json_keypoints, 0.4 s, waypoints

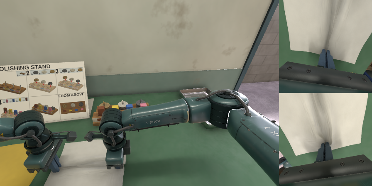R 383 39 14, 1 0 -100, 100 -4 1, 3. L 394 259 14, 0 0 -100, -100 3 0, 3. Base. Head -6 31. Camera 118 -9 473, 85 -9 -52, -10 -99 0
{"right": {"points": [382.0, 39.1, 133.7, 372.1, 39.0, 13.6, 394.8, 38.0, 13.9]}, "left": {"points": [394.0, 258.7, 133.7, 382.4, 258.9, 13.7, 405.0, 258.2, 13.6]}, "base": [0.0, 0.0, 0.000], "head": [-0.101, 0.549]}

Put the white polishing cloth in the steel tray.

{"right": {"points": [380.3, 15.5, 285.5, 369.8, 23.7, 165.6, 393.7, 21.0, 165.7]}, "left": {"points": [399.1, 229.4, 282.2, 388.8, 242.6, 163.0, 408.7, 240.6, 162.7]}, "base": [-0.1, -0.1, 0.000], "head": [-0.100, 0.551]}
